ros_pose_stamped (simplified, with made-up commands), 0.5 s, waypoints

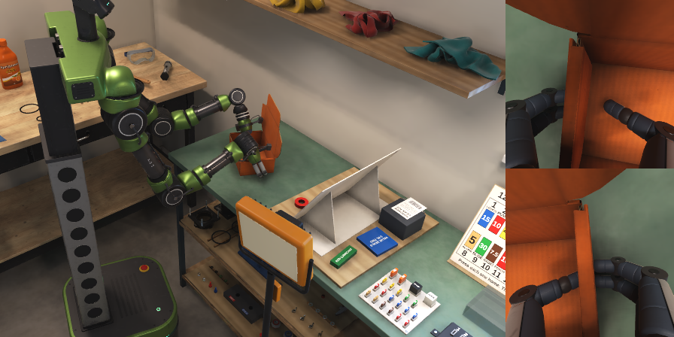R 648 -98 4, 42 -8 -91, -18 -98 0, 5, tips 0 -10 124, 12 12 128, -12 12 128. L 679 111 8, 26 6 -96, -15 -98 -11, 35, tips 0 27 130, 12 -26 130, -12 -26 131. Base. Camera -149 -1681 1315, 35 73 -59, 92 -40 5
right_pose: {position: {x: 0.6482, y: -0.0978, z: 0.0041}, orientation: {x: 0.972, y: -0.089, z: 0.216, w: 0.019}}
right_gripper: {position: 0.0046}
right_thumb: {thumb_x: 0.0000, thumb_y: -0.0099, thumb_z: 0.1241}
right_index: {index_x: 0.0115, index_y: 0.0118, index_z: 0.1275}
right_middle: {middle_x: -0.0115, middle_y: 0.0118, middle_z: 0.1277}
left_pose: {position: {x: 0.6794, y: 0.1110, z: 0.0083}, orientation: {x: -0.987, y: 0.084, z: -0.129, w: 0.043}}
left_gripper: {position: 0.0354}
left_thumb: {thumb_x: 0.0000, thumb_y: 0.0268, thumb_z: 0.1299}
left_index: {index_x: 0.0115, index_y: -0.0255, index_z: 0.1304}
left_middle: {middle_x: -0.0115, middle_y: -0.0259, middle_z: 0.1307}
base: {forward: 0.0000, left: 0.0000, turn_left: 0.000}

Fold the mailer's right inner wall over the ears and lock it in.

right_pose: {position: {x: 0.6492, y: -0.0977, z: 0.0059}, orientation: {x: 0.972, y: -0.089, z: 0.216, w: 0.019}}
right_gripper: {position: 0.0000}
right_thumb: {thumb_x: 0.0000, thumb_y: 0.0006, thumb_z: 0.1199}
right_index: {index_x: 0.0115, index_y: -0.0021, index_z: 0.1213}
right_middle: {middle_x: -0.0115, middle_y: -0.0021, middle_z: 0.1215}
left_pose: {position: {x: 0.6788, y: 0.1119, z: -0.0015}, orientation: {x: -0.987, y: 0.084, z: -0.128, w: 0.050}}
left_gripper: {position: 0.0433}
left_thumb: {thumb_x: 0.0000, thumb_y: 0.0349, thumb_z: 0.1329}
left_index: {index_x: 0.0115, index_y: -0.0265, index_z: 0.1302}
left_middle: {middle_x: -0.0115, middle_y: -0.0260, middle_z: 0.1308}
